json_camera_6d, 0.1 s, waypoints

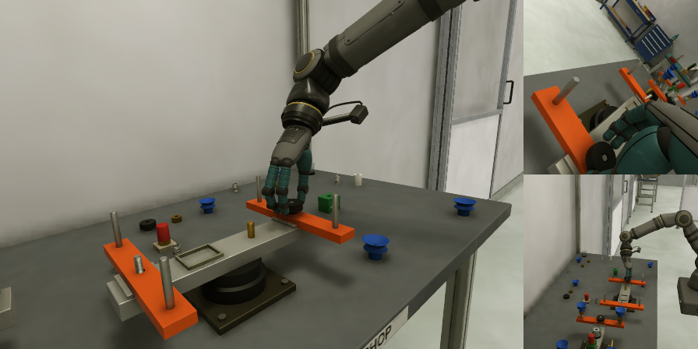R 45 42 454, 5 97 24, -62 22 -76, 37, tips 13 14 104, 17 64 105, 3 64 105. Base. Camera 247, -6 -97 -23
{"arm": {"position": [0.045, 0.042, 0.454], "rotation": [0.785, 0.112, -0.610, -0.618, 0.216, -0.756], "gripper": 0.037, "thumb": [0.013, 0.014, 0.104], "index": [0.017, 0.064, 0.105], "middle": [0.003, 0.064, 0.105]}, "base": [0.000, 0.000, 0.000]}

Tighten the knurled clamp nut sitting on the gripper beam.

{"arm": {"position": [0.047, 0.043, 0.457], "rotation": [0.986, -0.018, -0.166, -0.157, 0.238, -0.958], "gripper": 0.037, "thumb": [0.012, 0.014, 0.104], "index": [0.018, 0.065, 0.105], "middle": [0.003, 0.064, 0.105]}, "base": [0.000, 0.000, 0.000]}
